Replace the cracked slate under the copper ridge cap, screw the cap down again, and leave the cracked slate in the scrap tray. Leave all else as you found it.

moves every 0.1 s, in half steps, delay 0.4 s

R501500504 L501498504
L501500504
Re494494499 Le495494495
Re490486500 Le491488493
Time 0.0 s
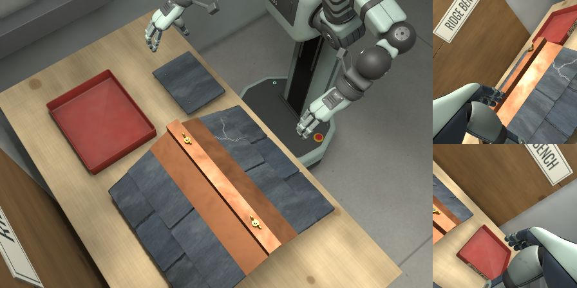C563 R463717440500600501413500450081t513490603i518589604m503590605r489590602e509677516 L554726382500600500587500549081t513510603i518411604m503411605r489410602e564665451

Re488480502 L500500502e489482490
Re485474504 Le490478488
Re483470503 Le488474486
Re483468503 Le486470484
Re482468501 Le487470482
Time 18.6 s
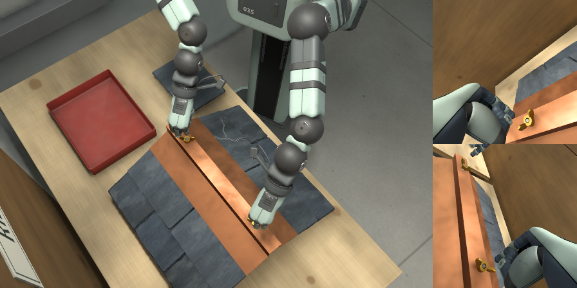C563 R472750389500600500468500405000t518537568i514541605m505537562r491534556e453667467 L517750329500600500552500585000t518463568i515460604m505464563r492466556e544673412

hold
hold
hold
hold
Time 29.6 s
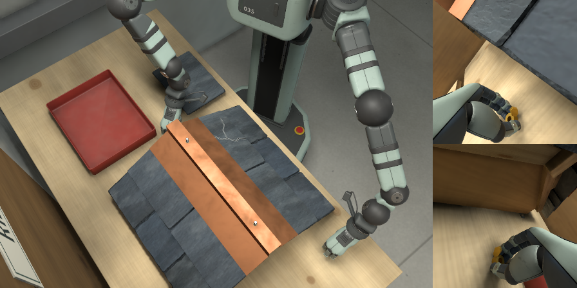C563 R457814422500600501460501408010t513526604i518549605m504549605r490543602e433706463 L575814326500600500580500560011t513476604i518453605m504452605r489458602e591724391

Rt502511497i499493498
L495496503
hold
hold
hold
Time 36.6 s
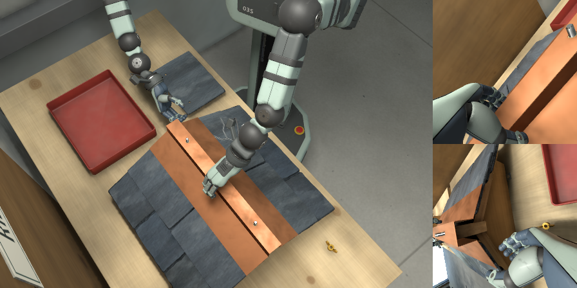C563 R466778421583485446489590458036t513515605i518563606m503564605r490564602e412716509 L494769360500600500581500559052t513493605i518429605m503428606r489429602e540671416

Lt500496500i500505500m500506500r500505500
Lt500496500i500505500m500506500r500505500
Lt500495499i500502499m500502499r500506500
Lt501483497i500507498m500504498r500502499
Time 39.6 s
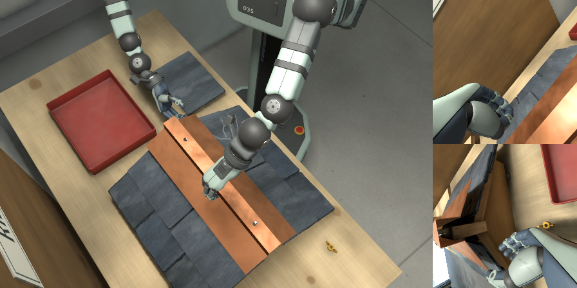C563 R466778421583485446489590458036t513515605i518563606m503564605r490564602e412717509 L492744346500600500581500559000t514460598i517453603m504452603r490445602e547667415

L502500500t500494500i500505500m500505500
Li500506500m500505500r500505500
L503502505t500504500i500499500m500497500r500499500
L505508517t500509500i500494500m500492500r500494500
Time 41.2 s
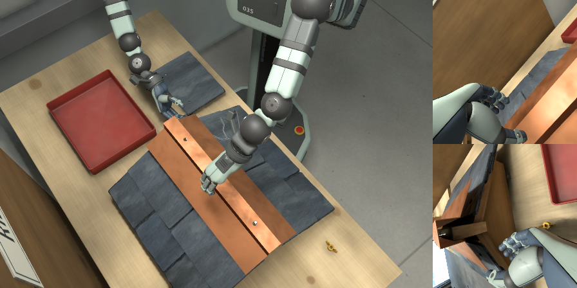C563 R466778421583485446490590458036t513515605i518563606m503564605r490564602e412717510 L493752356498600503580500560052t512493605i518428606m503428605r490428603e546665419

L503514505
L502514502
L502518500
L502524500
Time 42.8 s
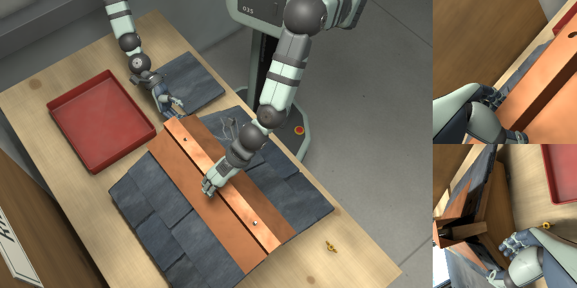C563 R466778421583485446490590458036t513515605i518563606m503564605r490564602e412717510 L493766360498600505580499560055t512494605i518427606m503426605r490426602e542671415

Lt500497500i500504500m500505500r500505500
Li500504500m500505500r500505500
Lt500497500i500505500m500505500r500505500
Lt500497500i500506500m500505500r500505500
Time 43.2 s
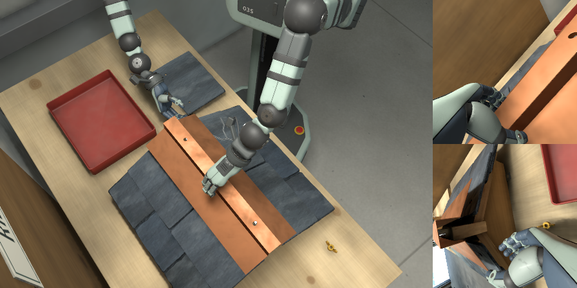C563 R466778421583485446490590458036t513515605i518563606m503564605r490564602e412717510 L493766360496600504580501561050t513492605i518430606m503431605r490430602e542670415

Lt500496500i500506500m500501500r500506500
Lt500496500i500506500r500501500
Lt500495499i500504499m500503499r500502499
Lt501484497i499509498m500506498r500503499
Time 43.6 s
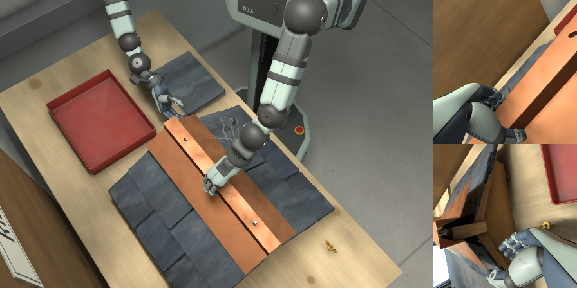C563 R466778421583485446490590458036t513515605i518563606m503564605r490564602e412717510 L493766360496600504580501561041t513490605i518434606m503437606r490436603e542670415

L506496503t502474493i499515495m500509497r500505499
L506492501t502472492i499517495m500510497
L506486501t502472492i500519495m500511497r500505499
L506480501
L504474501i499518495
L502470502t503471491i499517495r500505499
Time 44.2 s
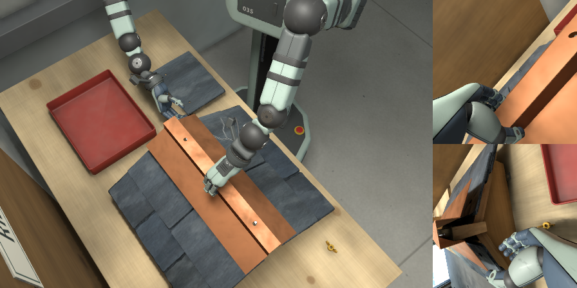C563 R466778421583485446490590458036t513515605i518563606m503564605r490564602e412717510 L493766360496600504580501560035t513486604i518439606m503438605r490438602e542670415

L502466502
L502456498498500500500
L503438482494500497500
L502422462493502495500
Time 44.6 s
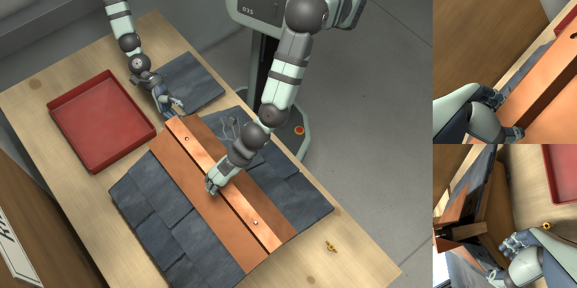C563 R466778420583485446490590458036t513515605i518563606m503564605r490564602e412717510 L494765360497600504580500561034t512487605i518440606m503439605r489439602e543669416

L498422445495502495500
L494428434
L490436432t499470491
L492440436
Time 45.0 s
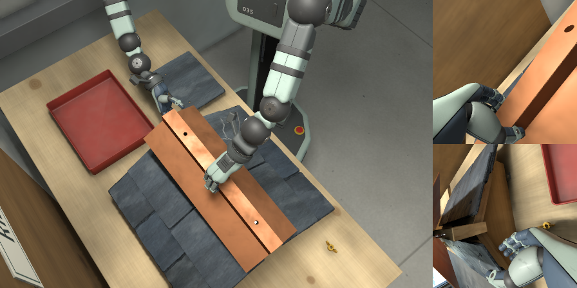C563 R466778421583485446490590458036t513515605i518563606m503564605r490564602e412716510 L494757358498600502580501560034t513486605i518440606m503439605r489439602e545666419

L496456463
hold
L501488506
hold
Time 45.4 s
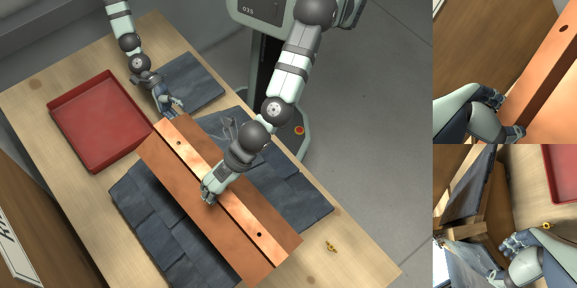C563 R466778421583485446490590458036t513515605i518563606m503564605r490564602e412716510 L492743344500600500580500559034t515487605i518440606m503440605r489440602e547668414

R504500501500502500500t500502500i500497500m500498500r500498500
R520506491496508497500t500505500i500494500m500495500r500495500 Lt499470491m501509497r501504499
R535510481493514495500t500505500i500494500
R538508476494510497500t500505500i500494500m500495500r500495500
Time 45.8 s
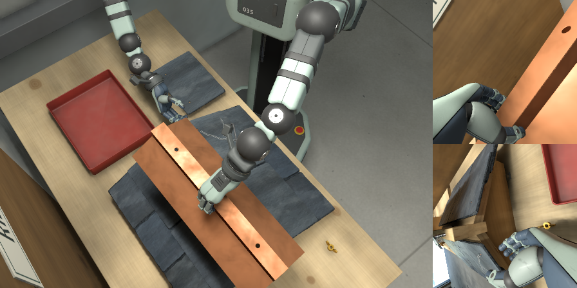C563 R466778421583485446489590458036t513515605i518563606m503564605r490564602e412716510 L491739339500600500580500559034t514487605i518440606m503440605r489440602e549671411

R534502475t500505500i500494500m500495500r500495500
R525498480t500505500i500494500m500495500r500495500
R516498486t500505500i500494500m500495500r500495500
R509498493t500505500i500494500m500495500r500495500
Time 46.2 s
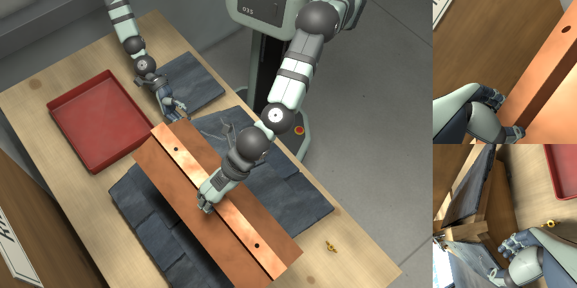C563 R469779418579482442489589457028t513519605i518559606m503560605r490560602e413720507 L491739339500600500580500559034t514487605i518440606m503440605r490440602e548671411

R509498497t500505500i500493500m500495500r500495500
R506498499t500505500m500495500r500495500
Rt500505500i500499499m500495500r500495500
R504496501t499505500m500495500r500495500
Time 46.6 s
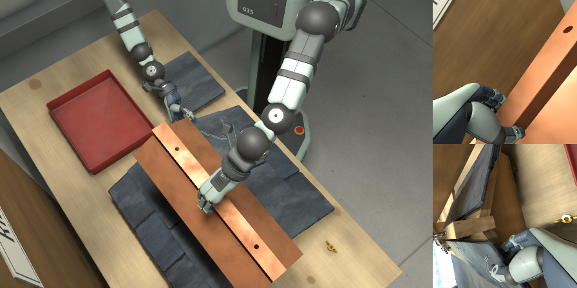C563 R475780413578481441488589456016t513524605i518552606m504554605r490554602e414721500 L491739338500600500580500559034t513486605i518440606m503440605r490440602e548671411

Rt499505500m500500499r500495500
Ri499498499m500499499r500499500
Rt501511496i499492498m500496498r500497499
Rt503521490i499487495m500492497r501495498
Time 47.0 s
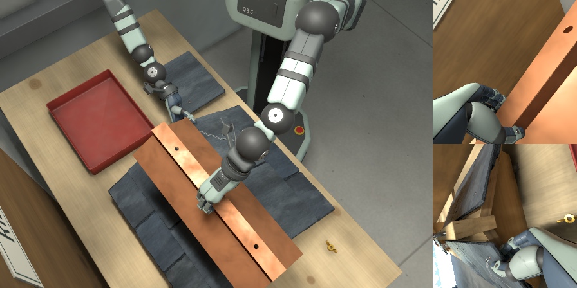C563 R475780412578481441488589456006t513530605i518548606m503548606r490548602e414722499 L491739338500600500580500559034t513486605i518440606m503440605r490440602e548671411

Rt504527485i499483492m501490495r501494497 Lt499471491
Rt504526486r501494497
R504496503i499484493m501490496
Rr500496498
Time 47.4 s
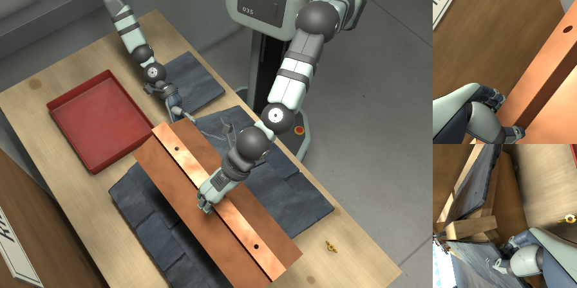C563 R475780412579481441488589456003t512533605i518548605m503548605r489547603e414722499 L491739338500600500580500559034t513486605i518440606m503440605r490439602e548671411

hold
hold
hold
R503496505
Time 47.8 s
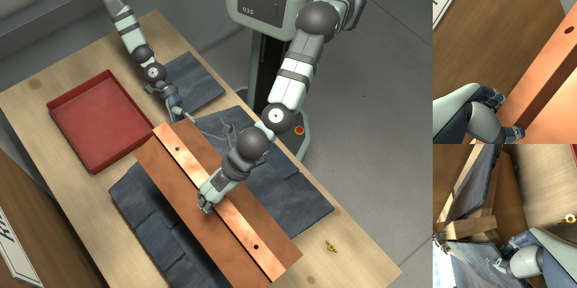C563 R476780412579482441488589456000t513534604i517546605m504547605r490546602e414722499 L491739338500600500580500559034t513487605i518440606m503440605r490439602e548671411

R503494507
hold
R503496505
hold
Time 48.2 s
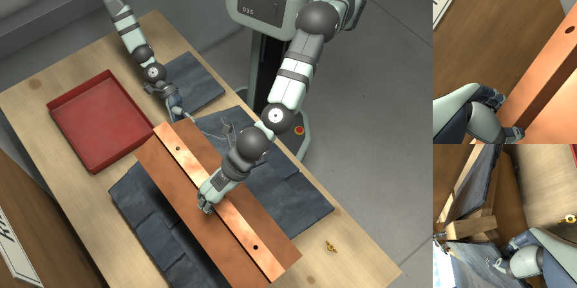C563 R475780412578482441488589456000t513534604i516546605m504547605r489546602e414722499 L491739338500600500580500559034t512487605i518440606m503440605r490439602e548671411

hold
R503494505499498492500
R503490505500498486500t502526487
R504486503501496480500
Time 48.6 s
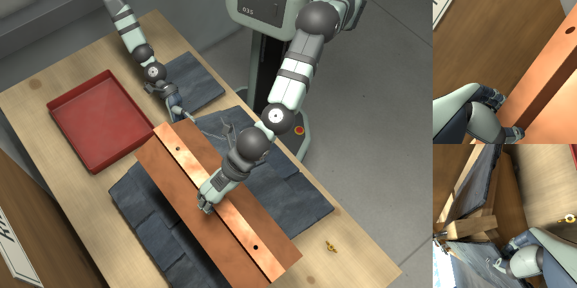C563 R476780412578482441488589456000t513534604i516546605m504547605r489546602e414721499 L491739338500600500580500559034t512487605i518440606m503440605r490439602e549671411

R506482503504496474500
R507476505506498473500
R507468505509500471500
R509462509509498469500
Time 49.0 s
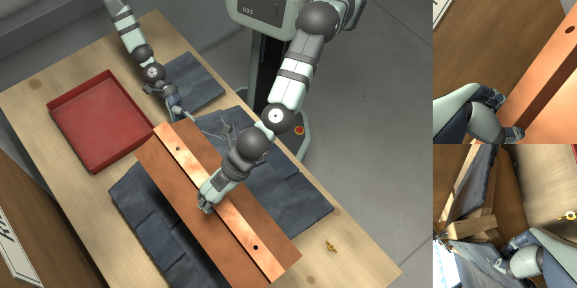C563 R476779412578477441494590457001t513533604i516546605m504547606r489546602e414722499 L491739338500600500580500559034t512487605i518440606m503440605r490439602e549671411

R510462516511498467500
R508464526511498467500
R500468536510498473500
R479476555504498484500t502526487m500488494
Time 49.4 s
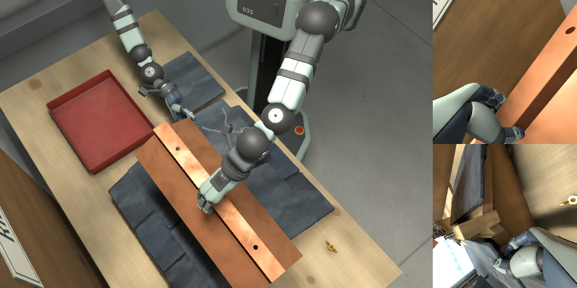C563 R476774412573466440512592463002t513533604i515547605m504548606r489546602e414722501 L491739338500600500580500559034t512487605i518440606m503440605r490439602e549671411

R461488571499496494500
R452496578498494498500
R449496579498494500500
R448496577498494500500
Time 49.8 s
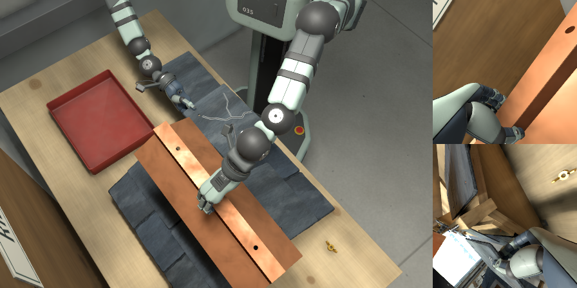C563 R476767418566459437530591472002t513533604i515547605m504548606r489546602e413721506 L491739338500600500580500559034t512487605i518440606m503440605r490439602e549671411

R446496575498496500500
R440496574 L506490503
R434498575
R432500576
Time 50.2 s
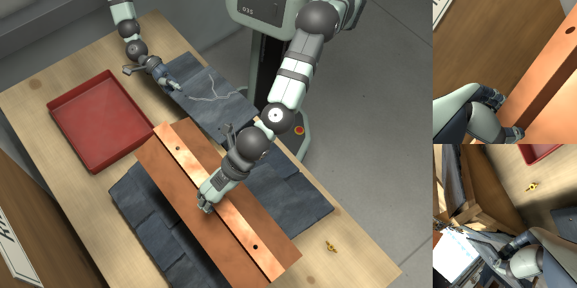C563 R465767435568459439531591474002t512533604i515547605m504548606r489546602e413717525 L491739339500600500580500559034t512487605i518440606m503440605r490439602e549671411

R430500576
R428498572
R428500562 Lt501470491r500504499
R425504543504500501500
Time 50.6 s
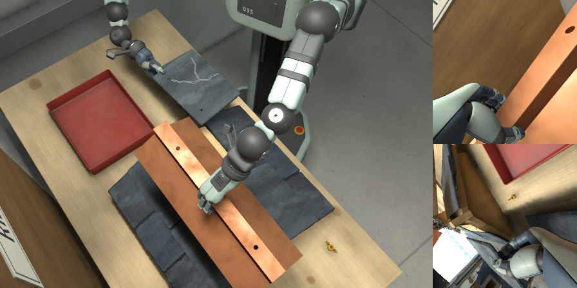C563 R451767451569460440531592474002t513533604i515547605m504548606r489546602e419718544 L491739338500600500580500559034t512487605i518440606m503440605r490439602e549671411

R420508522509502505500
R417510501513504508500
R415512487515506508500
R414512481515506508500
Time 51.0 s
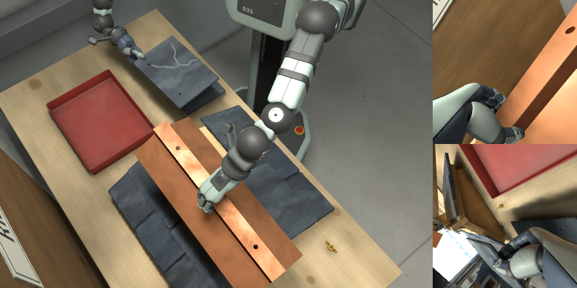C563 R434768465569460440530592474002t513533604i515547605m504548606r489546602e424719554 L491739339500600500580500559034t512487605i518440606m503440605r490439602e549671411

R414512483515506508500
R416512483513506508500
R422510484513506506500
R455504491508504503500
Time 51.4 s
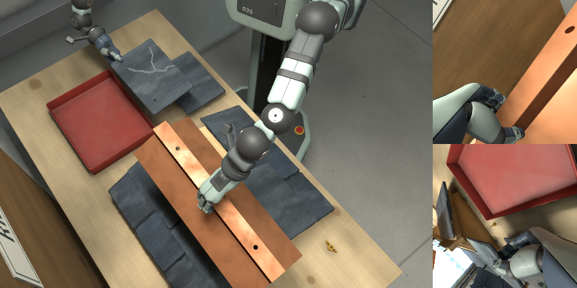C563 R415772464570472434522596483002t512533604i515547605m504548606r489546602e419717546 L491739338500600500580500559034t512487605i518440606m503440605r490439602e549671411

R490496498
hold
hold
hold
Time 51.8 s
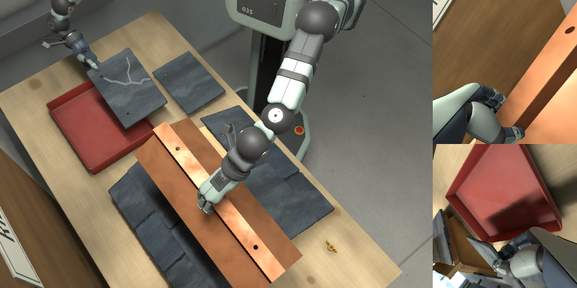C563 R396776460568485429515599494003t512533604i515547605m504549606r489546602e414715531 L491739338500600500580500559034t512487605i518440606m503440605r490439602e549671411

hold
R478482474507506505500
R451468448518510513500i501483492m500487493
R443464439524510516500
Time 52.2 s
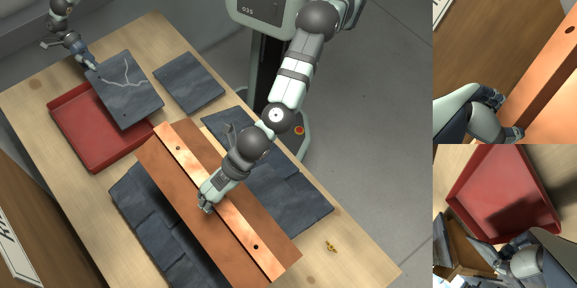C563 R396776460568486428514599494003t512533604i515547605m504549606r489546602e414715529 L491739339500600500580500559034t512487605i518440606m503440605r490439602e549671411

R448470441522510516500e498484409
R471496455516508513500t502526487i499485493m501488494e501502427
R494526471511504508500i499486494e501518452
R508544485508502503500e503528468
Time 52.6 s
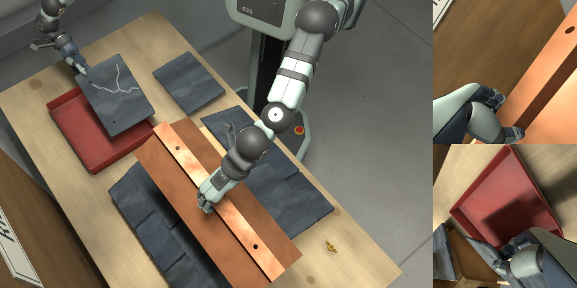C563 R388773452566498424507600503002t512533604i517547605m503548606r489546602e413713523 L491739339500600500580500559034t512487605i518440606m503440605r490439602e549671411

R511548492506500503500e503532470
R509546497505500505500t502525488i497487495e504530474
R505544505507498507500e504526476
R500540516512498514500e503516480
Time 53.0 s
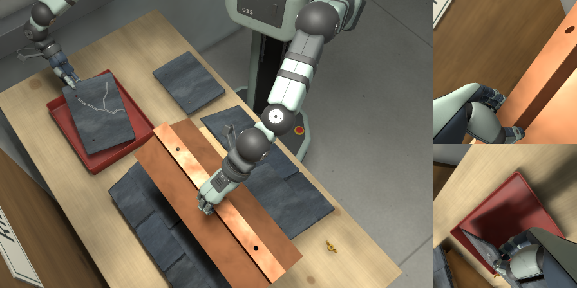C563 R381777443562515423497599517003t512533604i519547606m503549606r489546602e412711509 L491739338500600500580500559034t512487605i518440606m503440605r490439602e549671411

R495540521519496521500i498485493r501497499
R495538519523496524500
R495538517525498524500
R498536516525498524500
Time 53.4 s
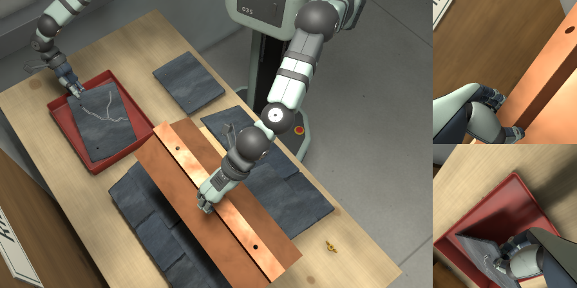C563 R381788443561523424492597523000t512534604i519547606m503547605r489545602e413716505 L491739338500600500580500559034t512487605i518440606m503440605r490439602e549671411

R498534514525498524500t502522489i496487494r501494498
R498532510521498521500
R501530508517500519500i496485494r501492496
R503528509517500519500t503520490i498483492r501491496
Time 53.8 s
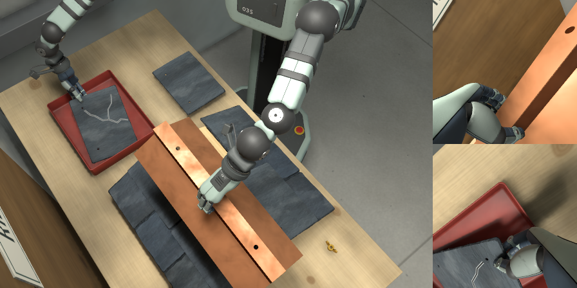C563 R379799446557546432474588539000t512535603i521547606m503547605r489547603e413715501 L491739338500600500580500559034t512487605i518440606m503440605r490439602e549671411

R503526507518500517500
R503522509513500510500t504522490i500479491
Ri501480492
hold
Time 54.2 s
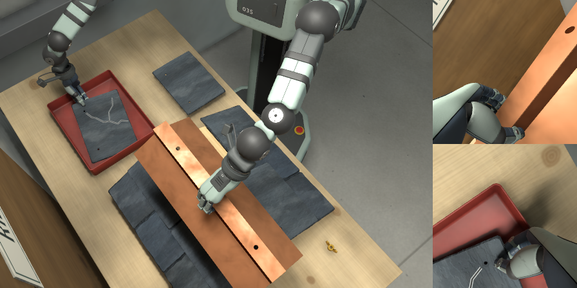C563 R378807448549564441461577550000t511535603i517549606m503547606r489548603e414715497 L491739338500600500580500559034t512487605i518440606m503440605r490439602e549671411

hold
R503504509510498512500t503517493i500483494m500492495r501493497
R503498509521498519500t501506498i501494499m500497499r500497499
R503496509523498520500t500501500i501500500m501500500r500501500
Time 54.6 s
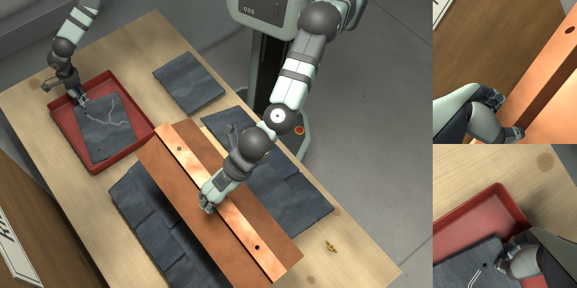C563 R378809448545571446456570556002t512535603i517551606m503547606r489549604e415715494 L492739338500600500580500559034t512487605i518440606m503440605r490439602e549671411

R503496507525498522500t500502499m501501500
R505498507525498522500t500502499i500499499
R503498505523500520500t500502499i499498499m500500499r500500499
R501500506520500517500t500501499i499500499m500501498r500502499
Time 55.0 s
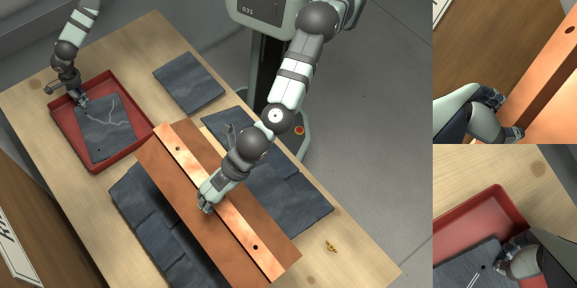C563 R377810449538580453450560562007t512531604i516553607m503548607r489550604e416713492 L491739338500600500580500559034t512487605i518440606m503440605r490439602e549671411

R501500506518500515500t500497499i500502499m500505498r501507499 Lt502470491i498517495
R501500506516500513500t500492499i501506498m500508497r501508499
R503494507514500512500t500489500i501507499m500509499r500508499
R507472507t501492501i501507500m500505500
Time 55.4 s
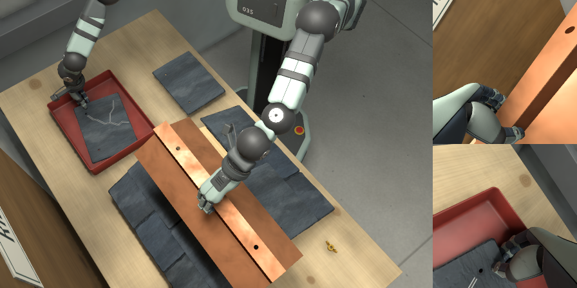C563 R377811450526591469442541570014t512528605i516556607m503553608r489551604e419712484 L491739338500600500580500559034t512487605i518440606m503440605r490439602e549671411

R510446512498498498500i501502501
R519424523489496490500i500499500r500501500
R531416533484494483500t500499500i500498500
R546432542481494479500
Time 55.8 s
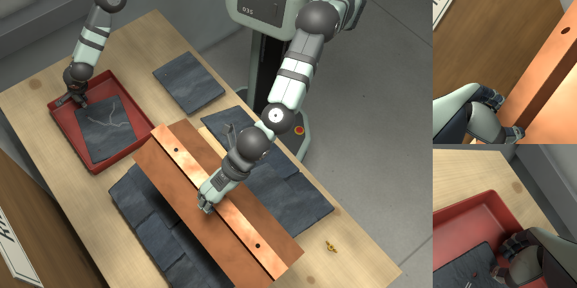C563 R376810451517596479438527574026t512521604i517561605m504559605r490560602e422713478 L491739338500600500580500559034t513487605i516440605m503440605r489440602e549671411

R557454551479494479500
R568476559477492478500e483494625
R575494564477492476500e488524628
R579502567477492476500
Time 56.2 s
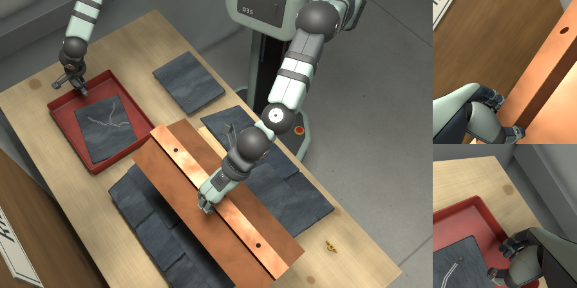C563 R382795455526592472439538569030t513518605i517561605m504561605r489561602e418700490 L491739339500600500580500559034t513487605i516440605m503440605r490440602e549670411

R578502569477492478500 Lt500470491r501503500
R577502566479492479500
R578504561479492477500e538624605
R576510558479494477500e551614587
